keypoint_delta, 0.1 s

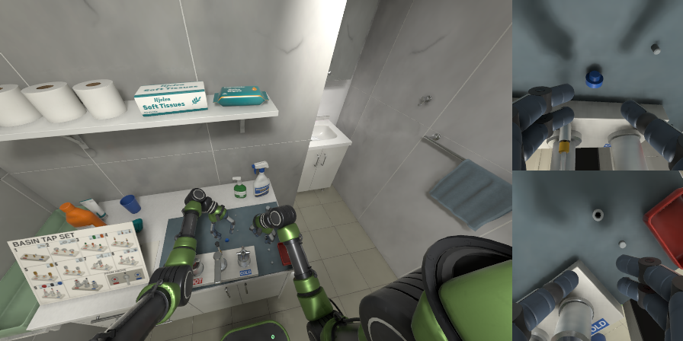R 29 760 358, 0 100 1, 92 0 -40, 34, tips 0 -26 145, 12 25 147, -12 25 147. L -154 810 399, 24 89 -40, 95 -13 28, 42, tips 0 30 145, 12 -29 147, -12 -29 146. Base. Camera 1792, 0 69 72, 100 0 0

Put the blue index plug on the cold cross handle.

R500500499496500503504500499t500500500i500500500m500500500 L510494480477518532491512534t500496500i500505500m500504500 B500500500
